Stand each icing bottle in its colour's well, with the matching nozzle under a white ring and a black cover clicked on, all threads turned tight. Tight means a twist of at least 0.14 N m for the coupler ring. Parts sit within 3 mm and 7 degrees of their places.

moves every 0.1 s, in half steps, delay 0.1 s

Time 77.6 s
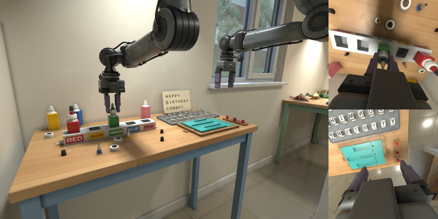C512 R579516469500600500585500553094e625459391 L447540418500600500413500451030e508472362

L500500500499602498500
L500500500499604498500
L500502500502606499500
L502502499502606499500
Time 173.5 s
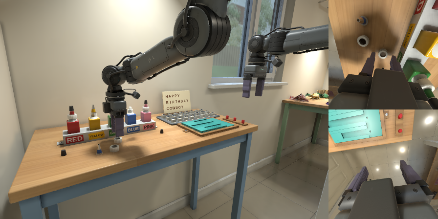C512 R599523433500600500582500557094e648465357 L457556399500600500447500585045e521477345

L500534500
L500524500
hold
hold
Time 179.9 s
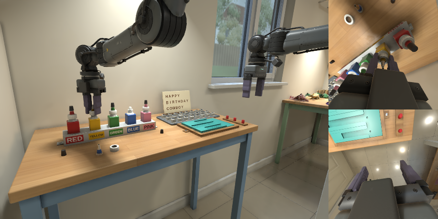C512 R599523433500600500582500557094e648465357 L431539408500600499407501536030e499470354

L500502500502614499500
L498502501500614500500
L501502502500614500500
L501502502500614500500
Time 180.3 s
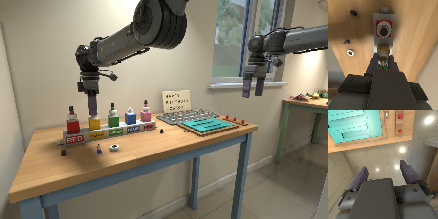C512 R599523433500600500582500557094e648465357 L431539408500600500470500595030e499472349

L501502502500614500500
L501502502500614500500
L500502500500614500500e474492492
L500502500499614498500
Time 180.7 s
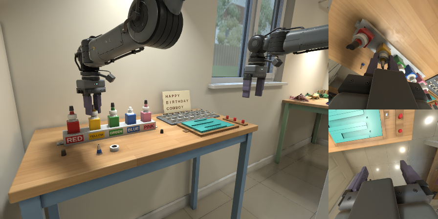C512 R599522433500600500582500557094e648465357 L431539408499600500555500584030e496472347

L500502500499614498500
L502502499500614500500
L502502499500614500500
L502502499498614501500
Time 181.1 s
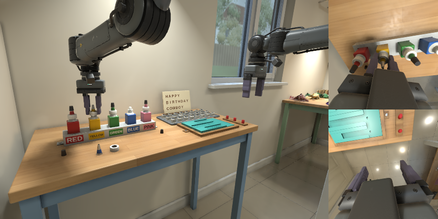C512 R599523433500600500582500557094e648465357 L431539408500600500599500510030e489469346

L502502499500614500500
L500502500500614500500
L500502500500614500500
L499502498500614500500
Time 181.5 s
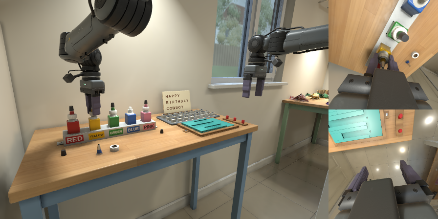C512 R599523433500600500582500557094e648465357 L431540408500600500571500429030e480465345

L499502498500614500500
L499502498500614500500
L499502498500614500500
L500502500500614500500e475480499
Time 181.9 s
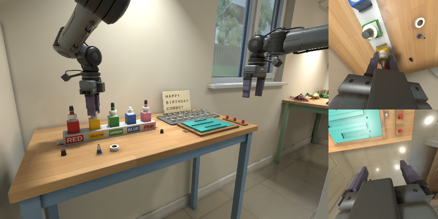C512 R599523433500600500582500557094e648465357 L431540408500600500489500401030e470458344

L500502500500614500500
L500502500500614500500
L500502500500616500500
L500502500500616500500
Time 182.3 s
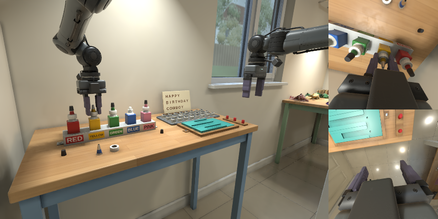C512 R599522433500600500582500557094e648465357 L431540408500600500416500445030e464453343

L498502501500614500500
L500502500500612500500e487484502
L500502500500598500500
L500502500500580500500
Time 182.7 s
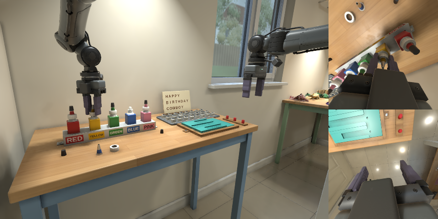C512 R599522433500600500582500557094e648465357 L431540408500600500404500529030e460448343

L500502500500558500500e485480505
L500502500500538500500
L500502500500520500500
hold
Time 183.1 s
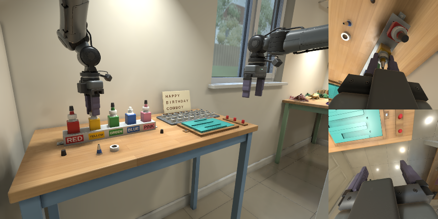C512 R599523433500600500582500557094e648465357 L431540408500600500423500563030e457445344

hold
L500502500500498500510
hold
hold
hold
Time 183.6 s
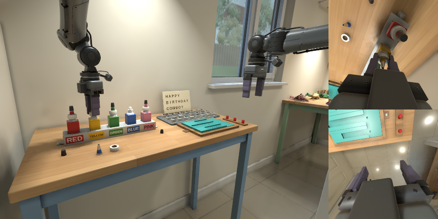C512 R599522433500600500582500557094e648465357 L431540408500600500423500564037e457444344

L501498502500494500500e495494503
L501500502500470500500e492490502
L498500501500442500500
L498498501500416500500
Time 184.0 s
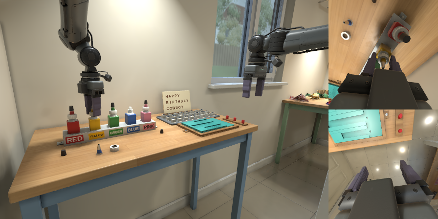C512 R599523433500600500582500557094e648465357 L431540408500600500417500556040e456444345

L500500500500400500500
L502500499500394500500
L502500499500390500500
L501500502500390500500
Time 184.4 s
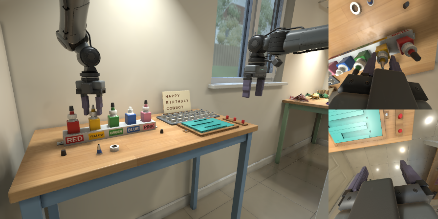C512 R599522433500600500582500557094e648465357 L431540408500600500401500487040e458446344

L498500501498390501500
L500502500498390501500e521522499
L500500500501392502500
L502502499500394500500e527528496
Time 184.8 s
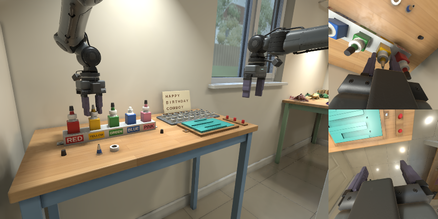C512 R599522433500600500582500557094e649465357 L431540408500600500445500417040e462450344

L500500500500394500500
L500500500500394500500
L498500501498392501500
L500500500498392501500e533524504
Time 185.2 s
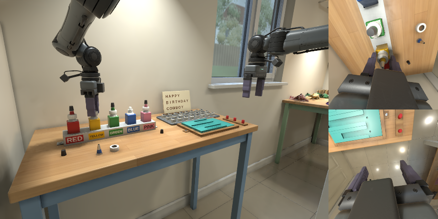C512 R599522433500600500582500557094e649466357 L431540408500600500523500403040e467456344

L501500502501392502500
L502502499501392502500
L500500500500392500500
L498500501500390500500
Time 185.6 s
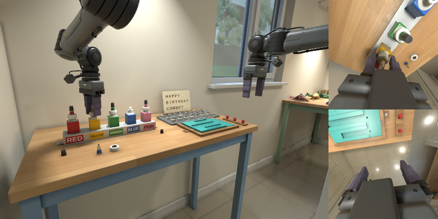C512 R599523433500600500582500557094e649465357 L431540408500600500588500453040e475461344

L500500500500392500500
L500500500500392500500
L500500500500392500500
L501500502499392503500
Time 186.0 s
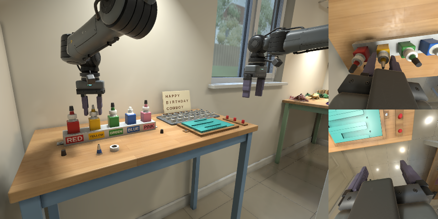C512 R599522433500600500582500557094e649465357 L431540408501600500594500535040e483466346

L500500500499392503500
L500500500500392500500
L500500500500394500500
L499500503501404502500
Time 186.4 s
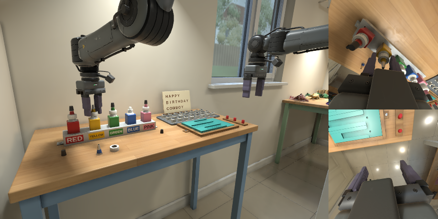C512 R599522433500600500582500557094e649465357 L431540408501600500536500593040e492470346

L500500500501418502500
L499500498500440500500
L500500500500462500500
L499500503498482501500
